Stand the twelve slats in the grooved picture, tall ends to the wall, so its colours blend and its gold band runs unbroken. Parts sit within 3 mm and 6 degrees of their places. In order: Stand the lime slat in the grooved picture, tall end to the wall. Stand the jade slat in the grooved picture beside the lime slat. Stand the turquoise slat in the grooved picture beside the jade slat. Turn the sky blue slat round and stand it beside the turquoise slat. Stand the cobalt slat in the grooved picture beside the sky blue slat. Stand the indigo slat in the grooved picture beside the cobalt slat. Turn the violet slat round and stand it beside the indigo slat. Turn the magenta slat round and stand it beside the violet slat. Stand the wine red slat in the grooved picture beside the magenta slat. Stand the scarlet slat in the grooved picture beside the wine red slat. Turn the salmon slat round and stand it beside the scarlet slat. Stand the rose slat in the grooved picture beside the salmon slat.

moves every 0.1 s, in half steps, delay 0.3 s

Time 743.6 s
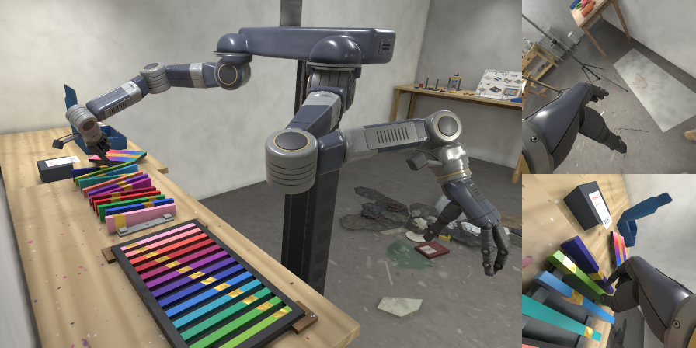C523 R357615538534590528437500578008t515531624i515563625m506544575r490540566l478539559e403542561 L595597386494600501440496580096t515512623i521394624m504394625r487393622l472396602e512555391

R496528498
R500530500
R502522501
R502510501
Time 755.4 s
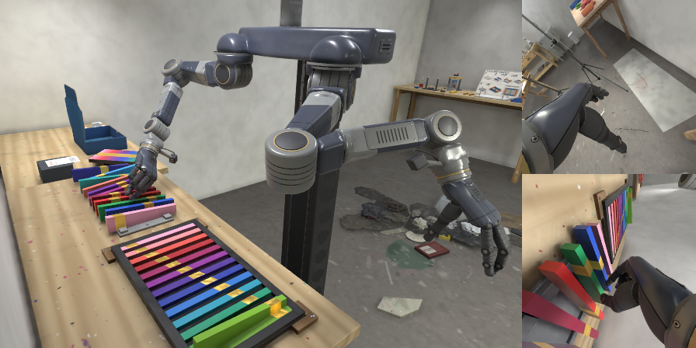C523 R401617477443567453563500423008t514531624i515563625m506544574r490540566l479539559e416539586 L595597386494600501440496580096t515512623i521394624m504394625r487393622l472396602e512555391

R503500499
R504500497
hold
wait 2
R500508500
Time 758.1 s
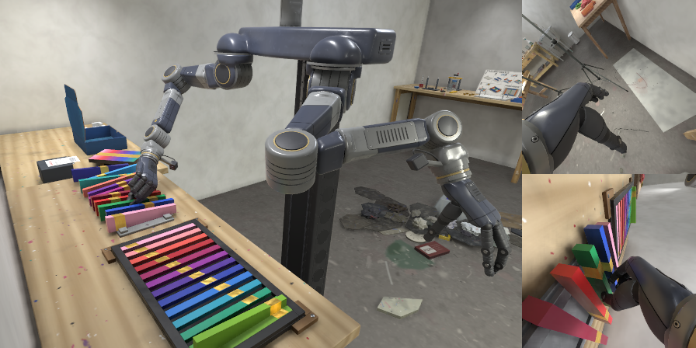C523 R401623476443567453563500423002t515535624i516559625m506544572r490540563l479539557e416545585 L595597386494600501440496580096t515512623i521394624m504394625r487393622l472396602e512555391

R503426499m500500497l500500498
R508434493
R516456481m500500497r500501497l500501498
R531476453
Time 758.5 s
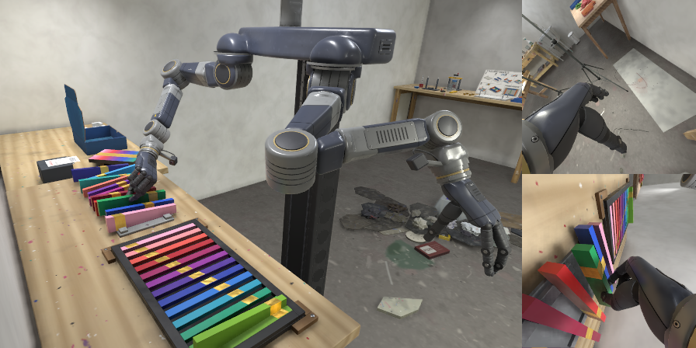C523 R401616476443567453563500423002t515535624i516559625m506544568r490540560l479539555e415539585 L595597386494600501440496580096t515512623i521394624m504394625r487393622l472396602e512555391

R548492423
R563498402m500501498r499501499l500501499
R573500391
R579498388
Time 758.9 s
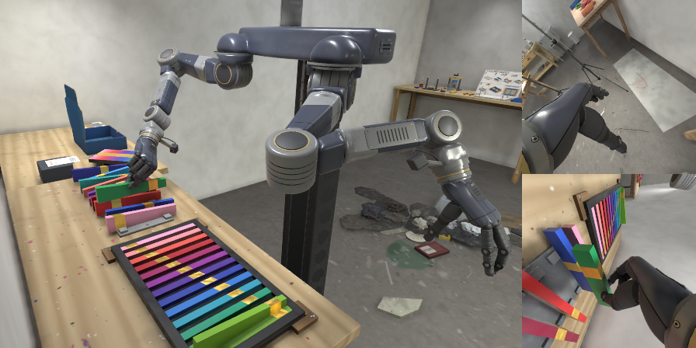C523 R407606468443567453563500423002t515535624i516559625m506544564r490541557l479540552e409534577 L595597386494600501440496580096t515512623i521394624m504394625r487393622l472396602e512555391

R581498389r500502499l500501499
R583498390
R584498392e507540353
R586498393e522530354
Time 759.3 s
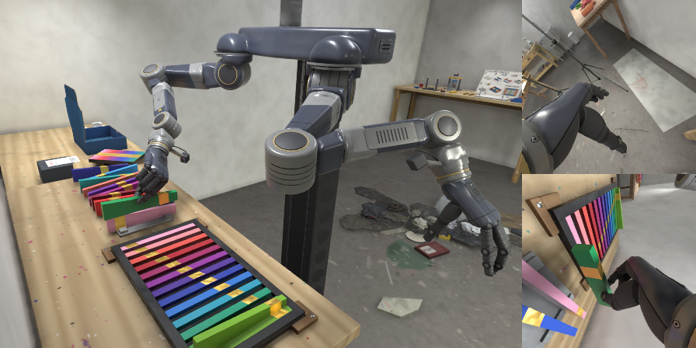C523 R420606447443568453563500423002t515535624i516559625m506545563r490542557l478541551e402544557 L595597386494600501440496580096t515512623i521394624m504394625r487393622l472396602e512555391

R587498394e537526362
R590498398e549520368
R591498400e562512374
R593496401e573508382
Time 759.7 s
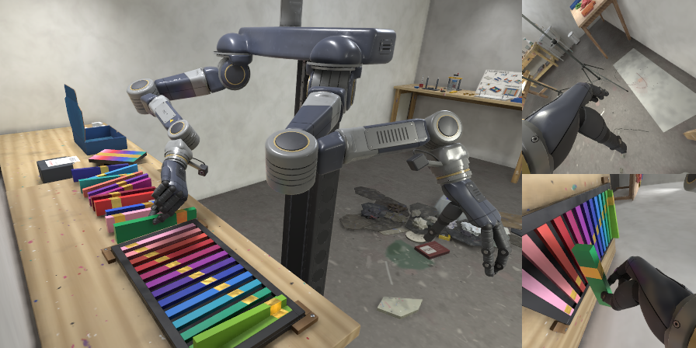C523 R441606419443568454563500422002t515535624i516559625m506545563r490543556l478542550e405555518 L595597386494600501440496580096t515512623i521394624m504394625r487393622l472396602e512555391

R594496402e585502390
R596498403e594496399
R593498406e602494408
R585504415e600496427
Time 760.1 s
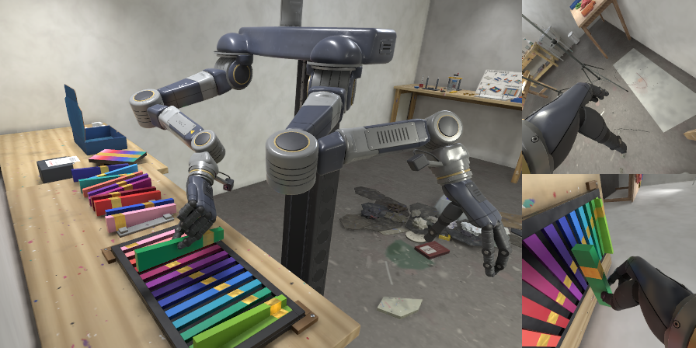C523 R459606399443568454563500422002t515535624i516559625m506545563r490543556l478542550e417556497 L595597386494600501440496580096t515512623i521394624m504394625r487393622l472396602e512555391

R571514431e595502445
R545534456e572510469
R521550477
R505540491
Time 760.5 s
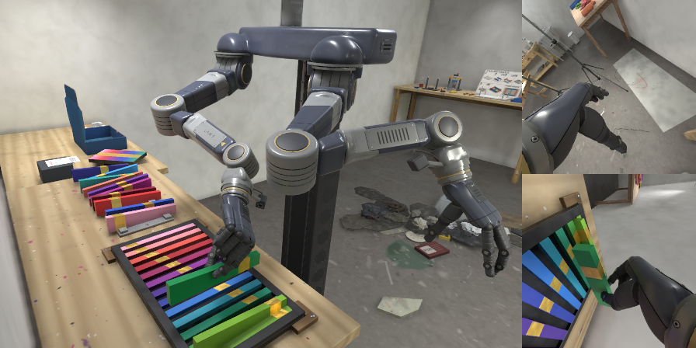C523 R482608377443568454563501422002t515535624i516559625m506545563r490543556l478542550e444556474 L595597386494600501440496580096t515512623i521394624m504394625r487393622l472396602e512555391

R498520499
R497508501
hold
R501500503
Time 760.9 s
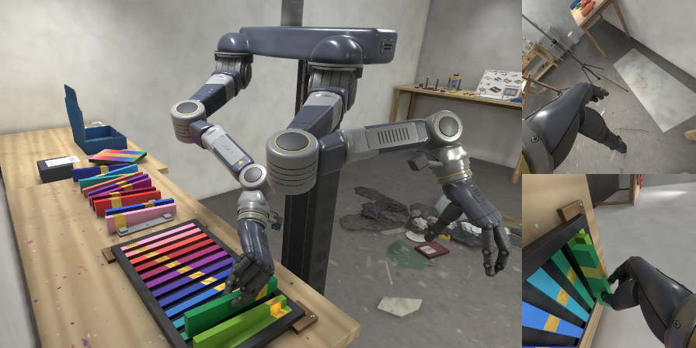C523 R487616372443568454563500422002t515535624i516559625m506545563r490543556l478542550e450559473 L595597386494600501440496580096t515512623i521394624m504394625r487393622l472396602e512555391

hold
hold
hold
hold
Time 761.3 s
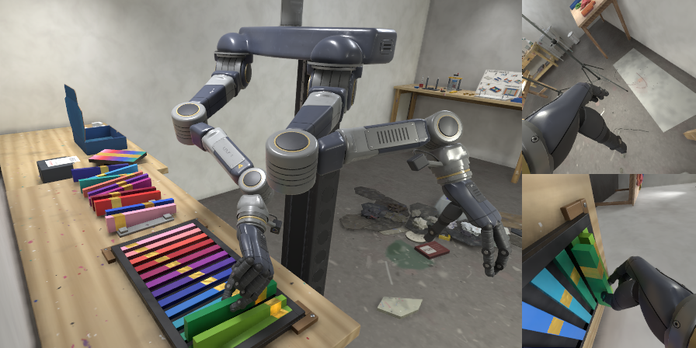C523 R487618372443567453563500423002t515535624i516559625m506545563r490543556l478542550e451560473 L595597386494600501440496580096t515512623i521394624m504394625r487393622l472396602e512555391

hold
R498498504
hold
R500498504
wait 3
R500500504497500496500
R500502504494500495500
R500504504493500496500
R500504504
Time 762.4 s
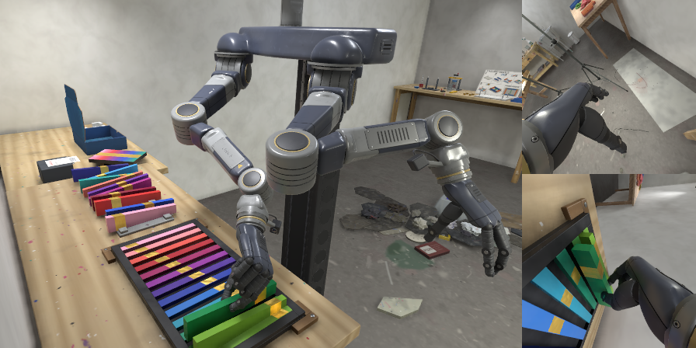C523 R487618372443567453563500423002t515535624i516559625m506545563r490543556l478542550e450560473 L595597386494600501440496580096t515512623i521394624m504394625r487393622l472396602e512555391

R501506503
R501508503
R501510503
R501510503
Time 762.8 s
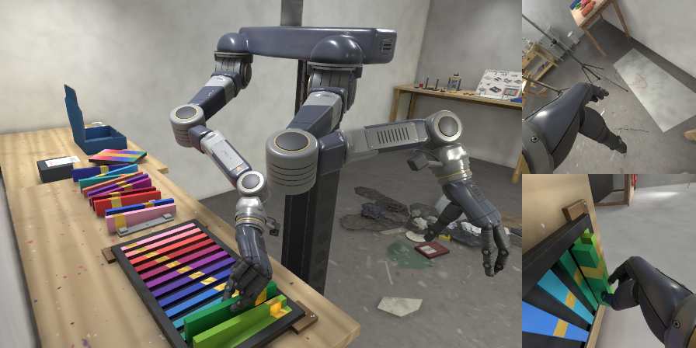C523 R487619372445567451563495423002t515535624i516559625m506545563r490543556l478542550e449562474 L595597386494600501440496580096t515512623i521394624m504394625r487393622l472396602e512555391

R500506504
hold
hold
hold
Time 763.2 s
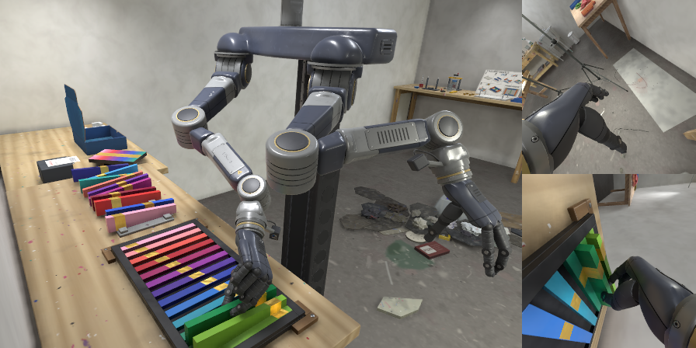C523 R487622372445567451563495423002t515535624i516559625m506545563r490543556l478542550e450563475 L595597386494600501440496580096t515512623i521394624m504394625r487393622l472396602e512555391

Rt500506498i501494498
R498498504t500501500i500499500
Rt500499500i500501500
R500496504t500497500i500503500
R500486504
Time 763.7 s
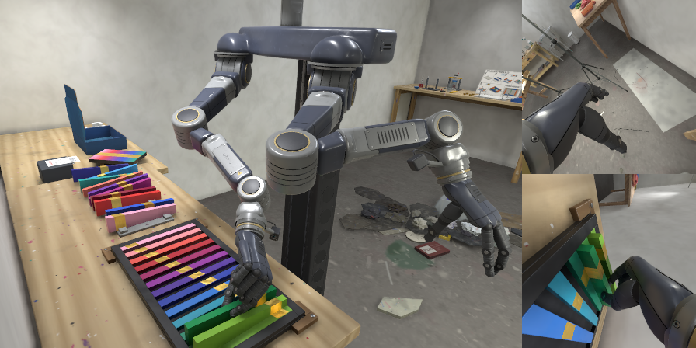C523 R487622372445567451563495423003t515534624i516559625m506545563r490543556l478542550e450563475 L595597386494600501440496580096t515512623i521394624m504394625r487393622l472396602e512555391

R498472504
R497454505
R493444510t500499500m500500502r500499502l500499501e475470496
R475460528i499501500m500498507r500496504l501498505
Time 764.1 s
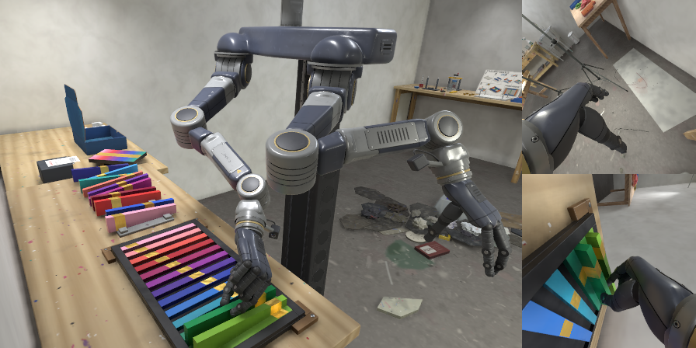C523 R486619373445567451563495423007t515532624i516562625m506545563r490543556l478542550e449562475 L595597386494600501440496580096t515512623i521394624m504394625r487393622l472396602e512555391

R453482548502500501500m500499505r500499505l500499504
R427496573m500499507r500499503l501498504
R406498592m500500505r500501504l500499504e400506577
R397500601m500500505l501499504e398500594
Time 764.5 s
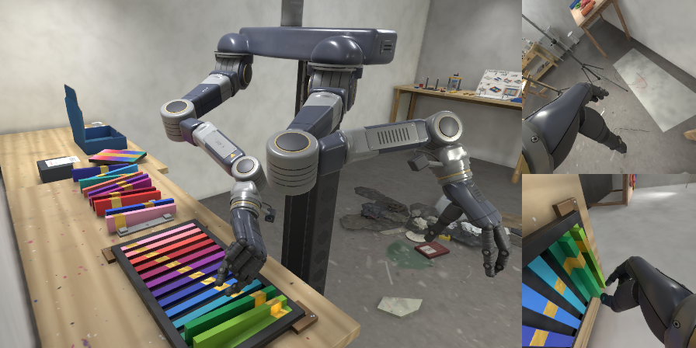C523 R481611378445567451563496423008t515531624i515563625m506544568r490540559l478540554e439559478 L595597386494600501440495580096t515512623i521394624m504394625r487393622l472396602e512555391

R397500605502500501500r500501503
R399500606r500500502
R399500606l500500501e429486623
R400502609r500499501e439472628
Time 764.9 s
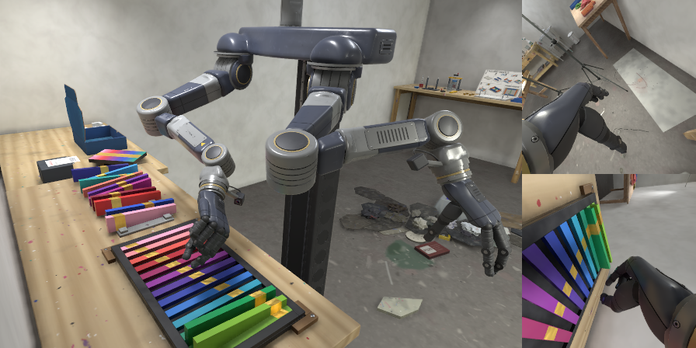C523 R462611396445567451563496423008t515531624i515564625m507544573r490541563l479539558e422560493 L595597386494600501440496580096t515512623i521394624m504394625r487393622l472396602e512555391

R399500610r500499501e454468636
R401500611504500502500
R403500612
R405500613r500500501
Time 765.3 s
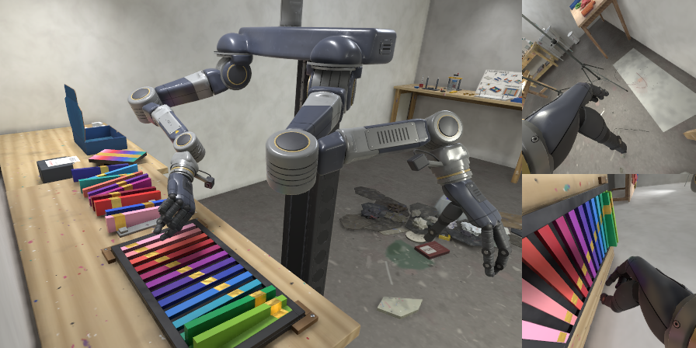C523 R440611420445567451564496423008t515531624i515564625m507544574r490541565l479539559e406558521 L595597386494600501440496580096t515512623i521394624m504394625r487393622l472396602e512555391

R405502616
R409502618503502499500
R411500618
R413500618502500501500
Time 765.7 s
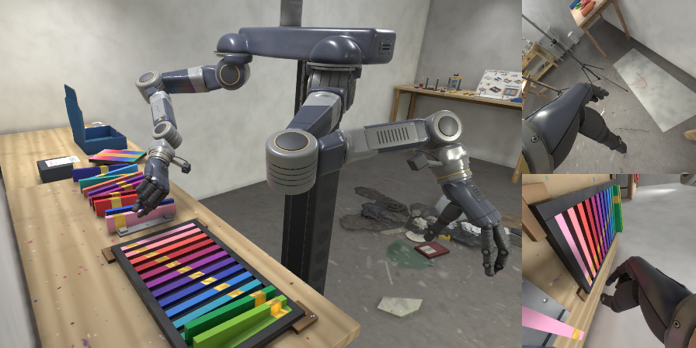C523 R416611448444567451564498423008t515531624i515564625m507544574r490540566l479539559e403546560 L595597386494600501440496580096t515512623i521394624m504394625r487393622l472396602e512555391

R414500620
R416500621
R418500622502500501500
R421500621
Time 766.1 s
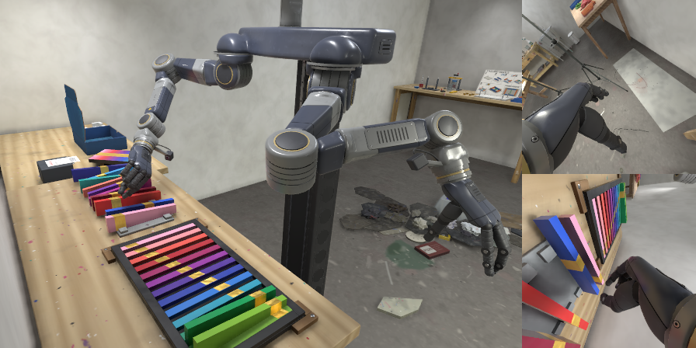C523 R399611471444568452563498423008t515531624i515564625m507544574r490540566l479539559e409535577 L595597386494600501440496580096t515512623i521394624m504394625r487393622l472396602e512555391

R422500622
R425500617502500501500
R434502608
R451514583
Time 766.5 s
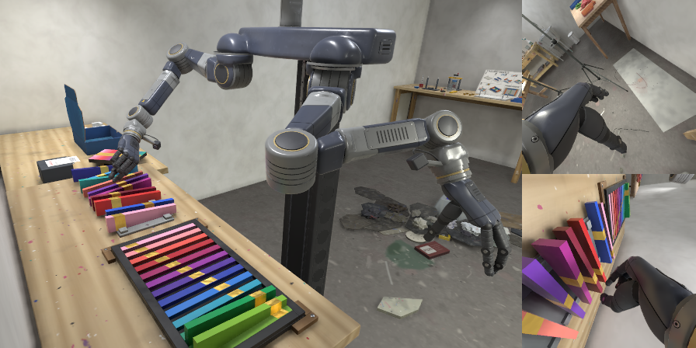C523 R378611501444568453563499423008t515531624i515564625m507544574r490540566l479539559e422525593 L595597386494600501440496580096t515512623i521394624m504394625r487393622l472396602e512555391

R467526555
R485526526
R496518507
R500508500
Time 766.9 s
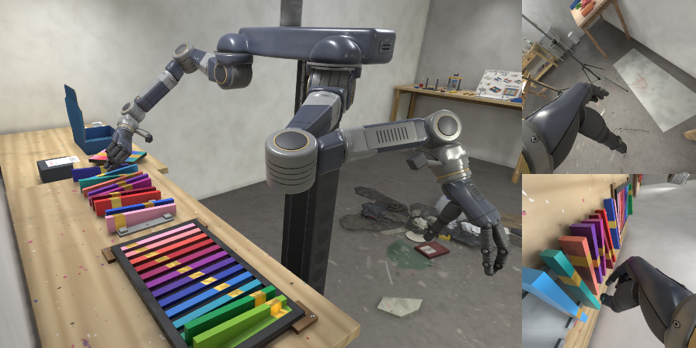C523 R366614520443568453564500423008t515531624i515564625m507544574r490540566l479539559e425527595 L595597386494600501440496580096t515512623i521394624m504394625r487393622l472396602e512555391

R503502499
hold
hold
hold
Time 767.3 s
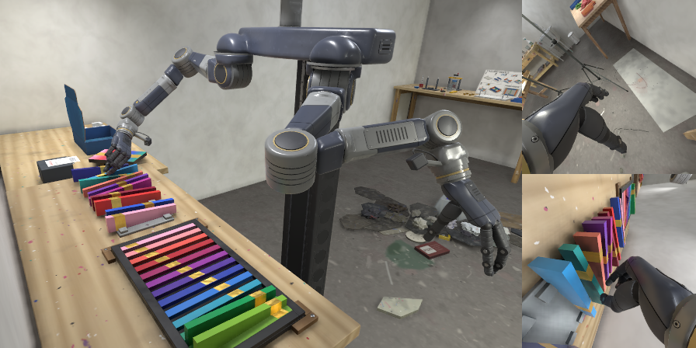C523 R365617521443568453564500423008t515531624i515564625m507544574r490540566l479539559e424530595 L595597386494600501440496580096t515512623i521394624m504394625r487393622l472396602e512555391

hold
hold
R504500497
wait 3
R500506500
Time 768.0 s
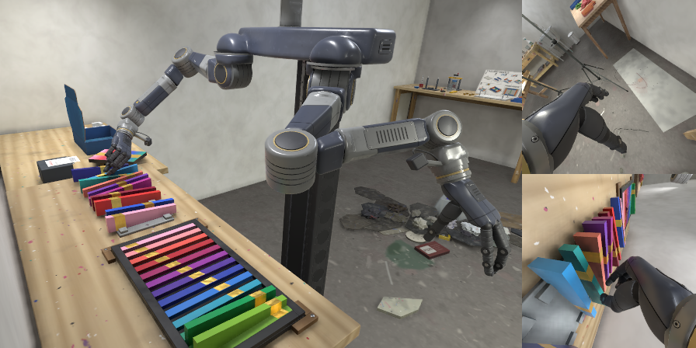C523 R366617521443568453563500423008t515531624i515564625m507544574r490540566l479539559e424530595 L595597386494600501440496580096t515512623i521394624m504394625r487393622l472396602e512555391

R500514500
R500522500
R501524503
R502518501
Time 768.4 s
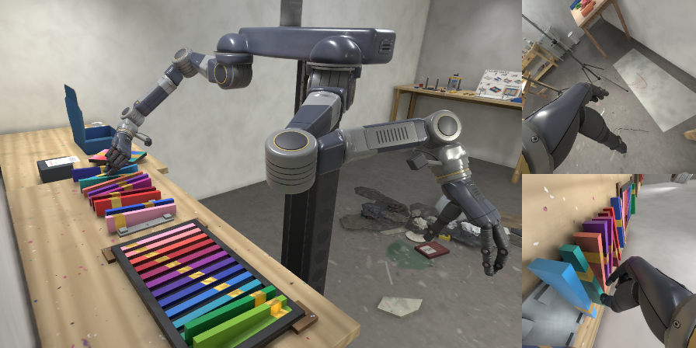C523 R366618521443568453563500423008t515531624i515564625m507544574r490540566l479539559e424531595 L595597386494600501440496580096t515512623i521394624m504394625r487393622l472396602e512555391

R502508501
R502502501
hold
hold
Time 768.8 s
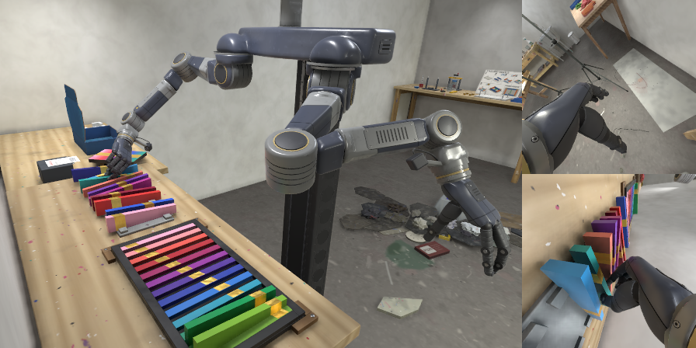C523 R365622521443568453564500423008t515531624i515564625m507544574r490540566l479539559e423535594 L595597386494600501440496580096t515512623i521394624m504394625r487393622l472396602e512555391

Rt500504500i500496500
Ri500495500
Rt500504500i501495500
Ri501494500
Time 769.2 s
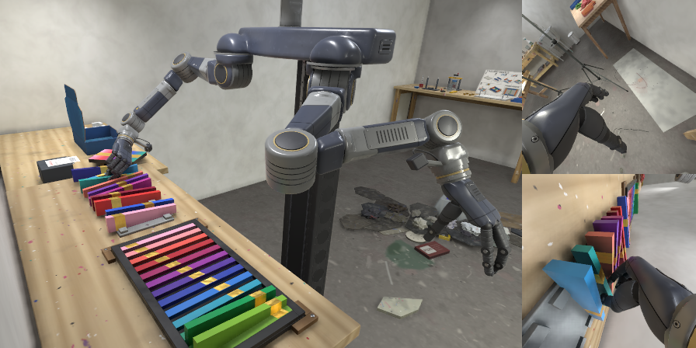C523 R365623521443568453563500423008t515531624i515564625m507544574r490540566l479539559e423535594 L595597386494600501440496580096t515512623i521394624m504394625r487393622l472396602e512555391

Rt501504499i501496499r500500499
Rt501508497i501492497m500500498r500500497l500500498
R502498501t501512496i501489496m500500497l501500497
R502488501m500500497r500500497
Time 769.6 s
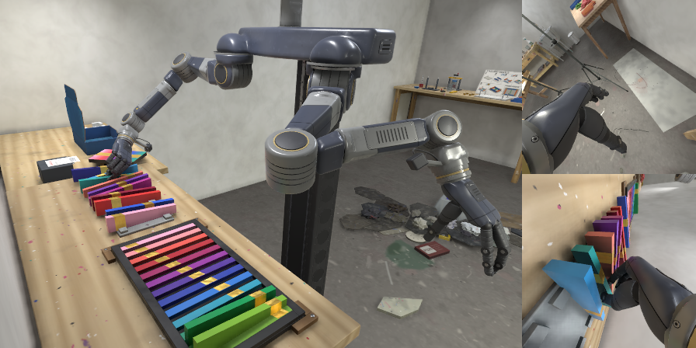C523 R365623521443568453563500423004t515533625i516559626m507544574r490540566l479539559e423535594 L595597386494600501440496580096t515512623i521394624m504394625r487393622l472396602e512555391

R502474501t501512497i502489496m500500497r500500497l501501497
R502448501m500500497r500500497
R503426499m500500497r500500497l500500498
R506432492m500500497r500500497l500500498
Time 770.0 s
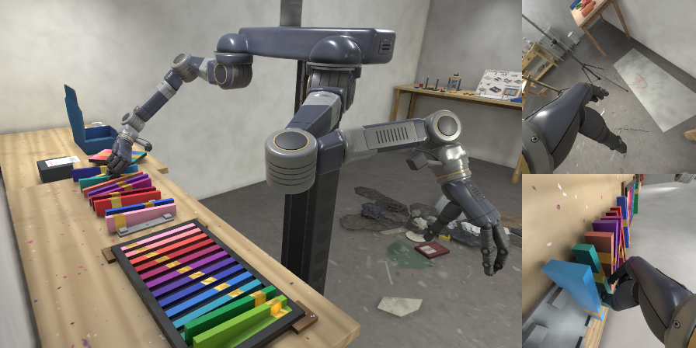C523 R365621521443568453563500423002t515534624i516558626m507544571r490540563l479539557e423533595 L595597386494600501440496580096t515512623i521394624m504394625r487393622l472396602e512555391

R514452480
R528474454500500500500m500500497r500501497l500501498e496472491
R542490425
R558498399m500500497l500501498 L502500501
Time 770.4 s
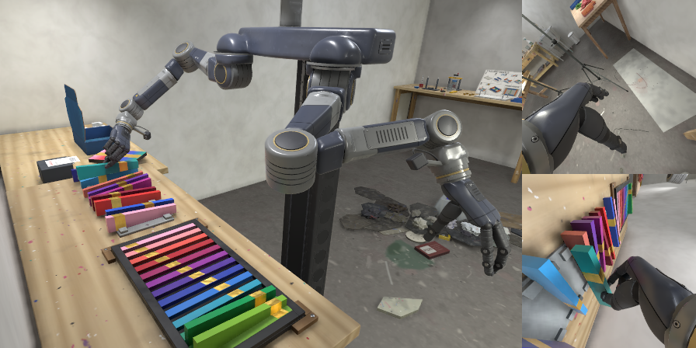C523 R366609520443568453563500423002t515535624i516559625m507544568r490540560l479540554e425524596 L595597386494600501440496580096t515512623i521394624m504394625r487393622l472396602e512555391

R568500384
R575498379m500501498r499501499l500501499
R578498378
R577498380
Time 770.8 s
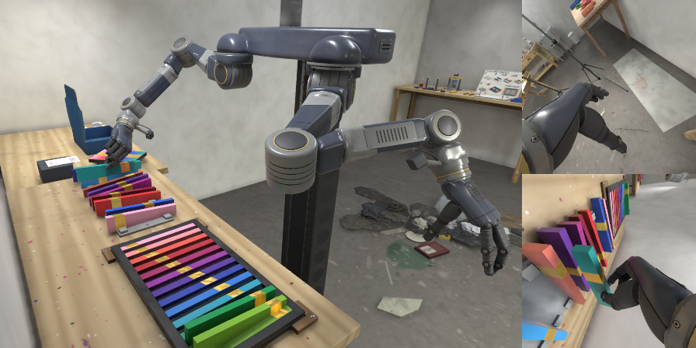C523 R374606504443568454563500423002t515535624i516559625m507544565r490541557l479541552e423520593 L595597386494600501440496580096t515512623i521394624m504394625r487393622l472396602e512555391

R578498382
R581498384
R585498386
R586498389
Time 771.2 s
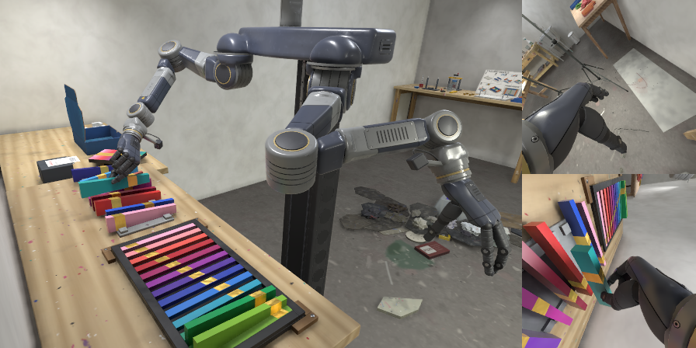C523 R393606474443568454563500423002t515535624i516559625m507545563r490542556l478542551e410526577 L595597386494600501440496580096t515512623i521394624m504394625r487393622l472396602e512555391

R587500390
R589500390
R592498394
R594498398
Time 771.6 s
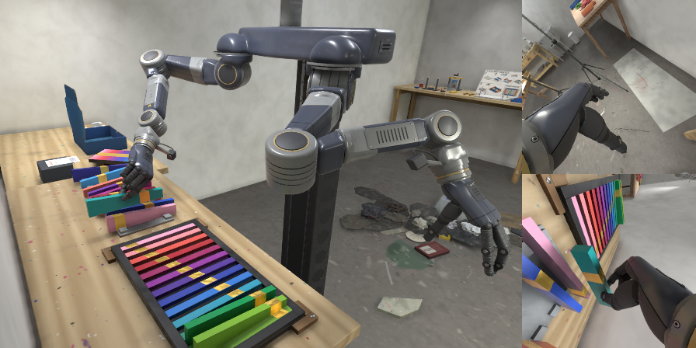C523 R412606448443568454563500423002t515535624i516559625m507545563r490542556l478542551e400535553 L595597386494600501440496580096t515512623i521394624m504394625r487393622l472396602e512555391

R598498399
R600498400e538526362
R602498401e553518365
R605498403e567518372
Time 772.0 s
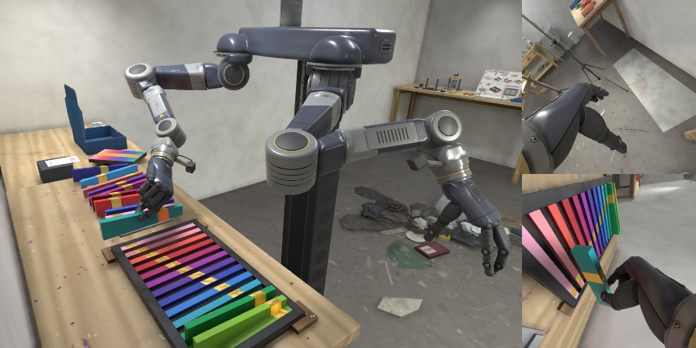C523 R429606427443568454563500423002t515535624i516559625m507545563r490542556l478542551e400542530 L595597386494600501440496580096t515512623i521394624m504394625r487393622l472396602e512555391

R606498406e577516384
R605496408e587512394
R604498409e599508402
R592508421e595510423
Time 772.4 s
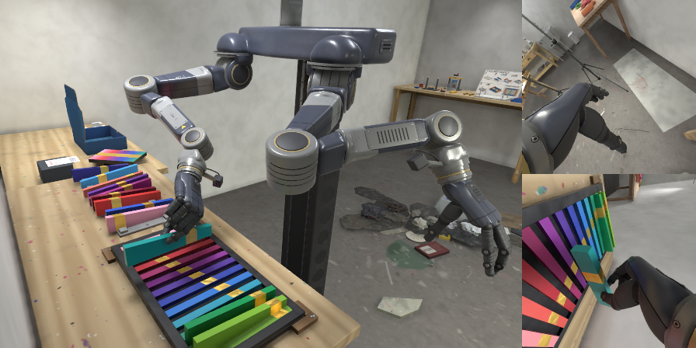C523 R455606401443568454563501422002t515535624i516559625m507545563r490542556l478542551e416548494 L595597386494600501440496580096t515512623i521394624m504394625r487393622l472396602e512555391

R575520437e587516443
R545538460e564524467
R521550481
R504538493
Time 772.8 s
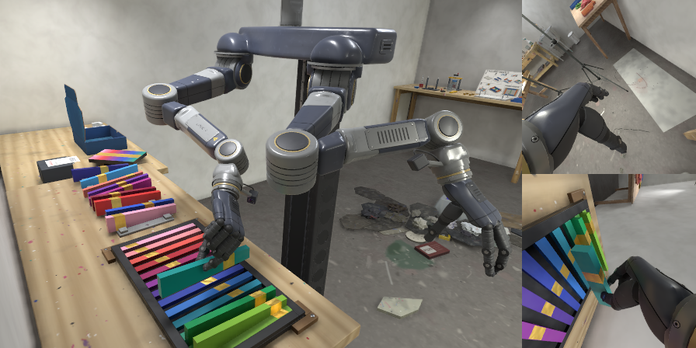C523 R475607384443568455563501422002t515535624i516559625m507545563r490542556l478542551e432549479 L595597386494600501440496580096t515512623i521394624m504394625r487393622l472396602e512555391

R498520499
R499508502
R501504503
hold
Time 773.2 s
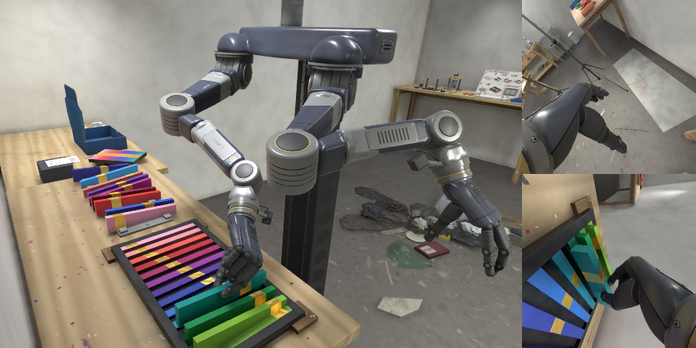C523 R482617378443568454563500422002t515535624i516559625m507545563r490542556l478542551e442555475 L595597386494600501440496580096t515512623i521394624m504394625r487393622l472396602e512555391

hold
hold
hold
R500498504
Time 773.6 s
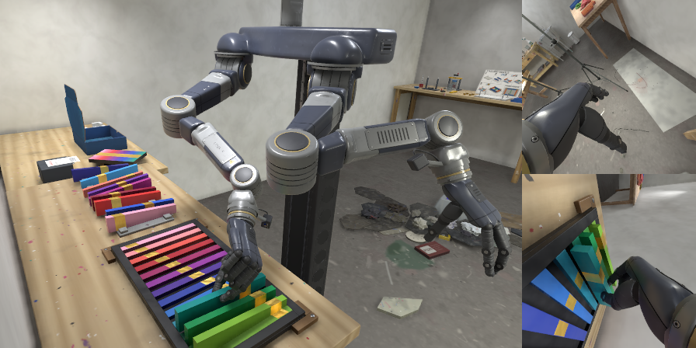C523 R482618378443568454563500423002t515535624i516559625m507545563r490542556l478542551e442556475 L595597386494600501440496580096t515512623i521394624m504394625r487393622l472396602e512555391

R499498506
hold
hold
hold
R500496504
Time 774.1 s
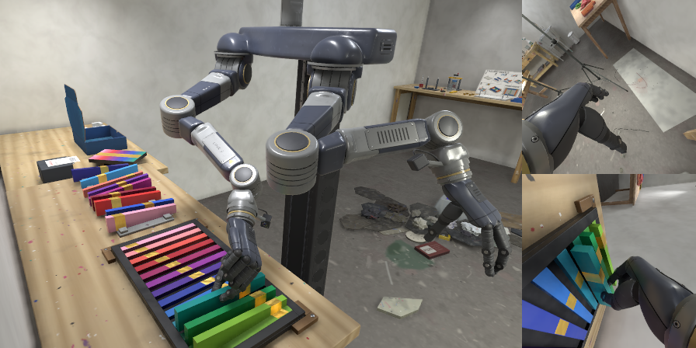C523 R481618378443568454563500423002t515535624i516559625m507545563r490542556l478542551e442556475 L595597386494600501440496580096t515512623i521394624m504394625r487393622l472396602e512555391

R502496505496502498500
R502498505
R502502505
R500504504
R501508503
R501510503
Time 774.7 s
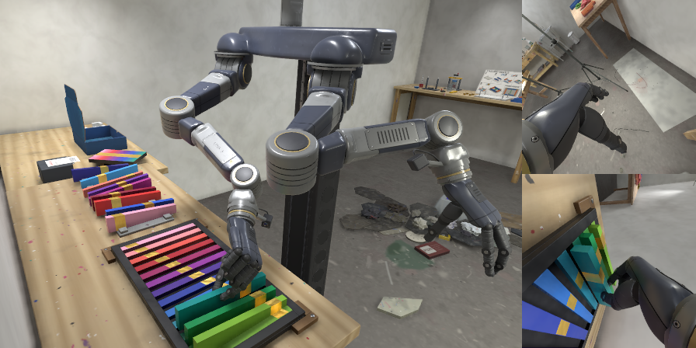C523 R482618379444568453563498422002t515535624i516559625m507545563r490542556l478542551e442557476 L595597386494600501440496580096t515512623i521394624m504394625r487393622l472396602e512555391

R501510503
R501508503
R501504503
hold
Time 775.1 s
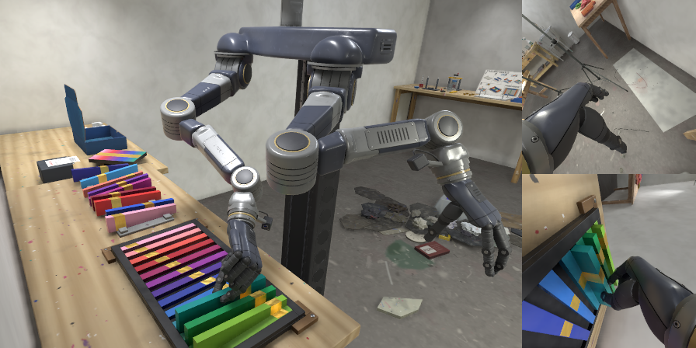C523 R482620379443568453563498422002t515535624i516559625m507545563r490542556l478542551e442558476 L595597386494600501440496580096t515512623i521394624m504394625r487393622l472396602e512555391

hold
R498498504t501509497i501491497r500501500
R497498505t500504499i500497499
Rt500499500i500501500r500499500
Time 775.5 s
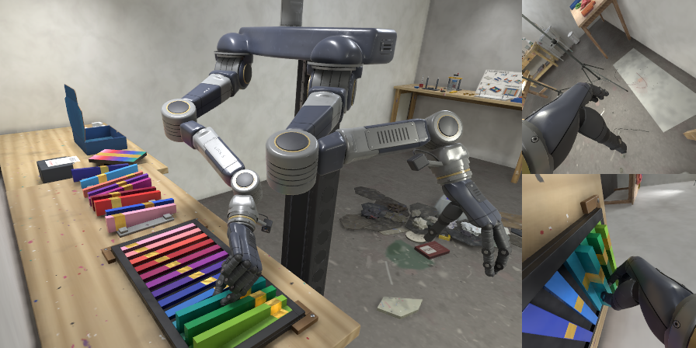C523 R482621379443568453563498422002t515535624i516559625m507545563r490542556l478542551e443559476 L595597386494600501440496580096t515512623i521394624m504394625r487393622l472396602e512555391

R499496506t500498500i500502500r500499500
R500486504t500497500i500503500
R498472504t500497500
R497456505500502500500m500500501e489472495
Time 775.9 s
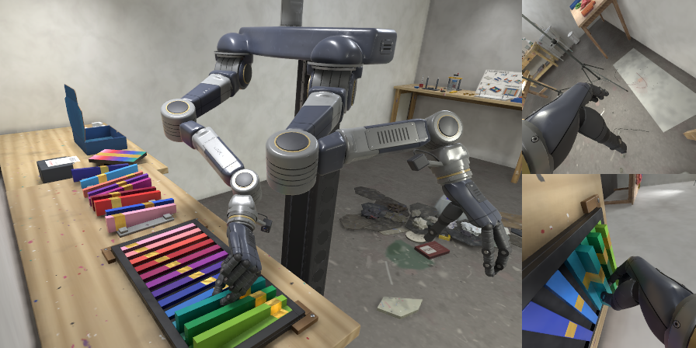C523 R481621379443568453563498422004t515534625i516561626m507545563r490542556l478542551e442559476 L595597386494600501440496580096t515512623i521394624m504394625r487393622l472396602e512555391

R493448510500506500500m500501503r500499502l500499501e487468495
R476462526501518498500m500499506r500499506l501498505e482482504
R454482546502532496500m500497506l500499504e478500513
R430494572503548495500m499498506l500499503e468512524
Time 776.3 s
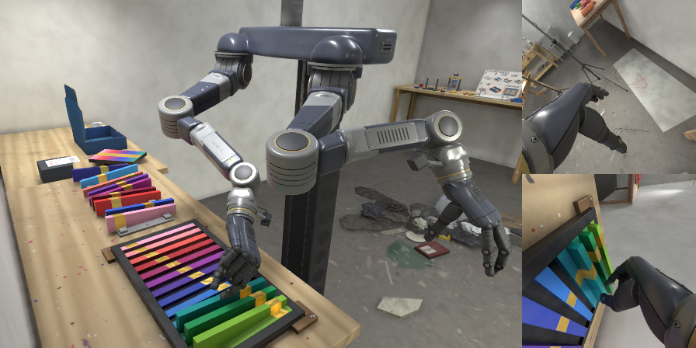C523 R481614380443568454562498421009t515531625i516563626m507545563r490541556l478542551e439554476 L595597386494600501440496580096t515512623i521394624m504394625r487393622l472396602e512555391

R412498590503560495500m499501504r500500502l500500502e466516528
R404498597504566493500m500501504r500500502e466518532
R400498600502568492500m500500502r500500502l501500502e467518535
R398498603502570492500m500500502r500500502e465520538
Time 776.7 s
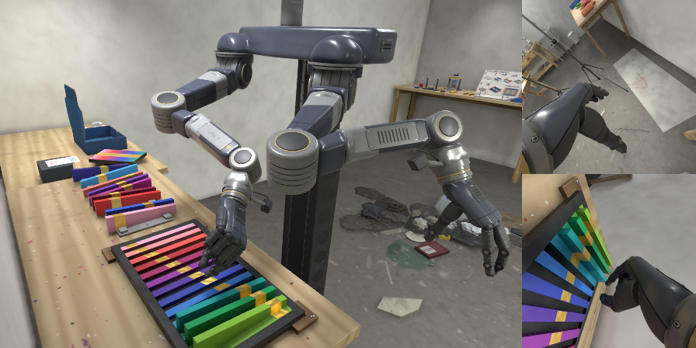C523 R471611390436570469542498409008t515530624i516563626m507543570r490540562l478540555e434554479 L595597386494600501440496580096t515512623i521394624m504394625r487393622l472396602e512555391

R399500606502570492500m500500501r500500502l500500502e465522543
R399498606499570493500r500500502l500500502e464520549
R400498609499570493500e466522554
R402500609499570493500e467524562
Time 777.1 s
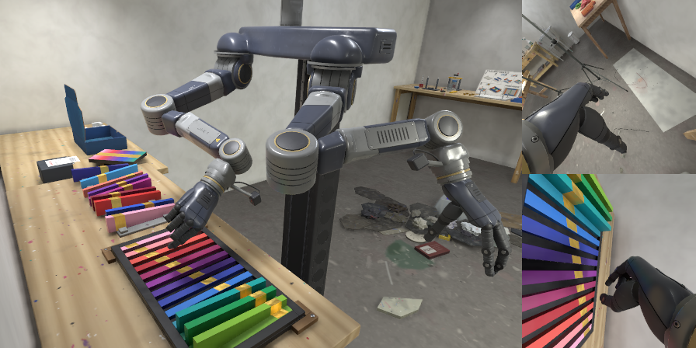C523 R446611416435575508486498401008t515530625i516563626m506544573r490540565l479540558e423559490 L595597386494600501440496580096t515512623i521394624m504394625r487393622l472396602e512555391

R403500612496570494500e467522569
R404498615496570496500e469520574
R405498616494570495500e473520580
R406500618494570495500e466496581
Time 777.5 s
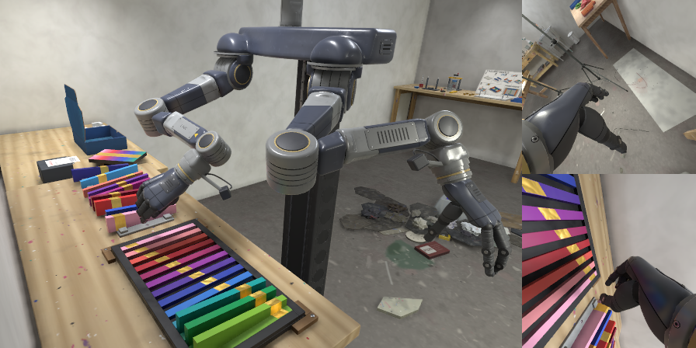C523 R427611437449579534444499417008t515530625i516563626m506544574r490540566l478540559e417563501 L595597386494600501440496580096t515512623i521394624m504394625r487393622l472396602e512555391

R407500621493570496500e456458578
R408498624494570499500e457444581
R412498626494570499500e469456587
R415498627491568500500e482468594
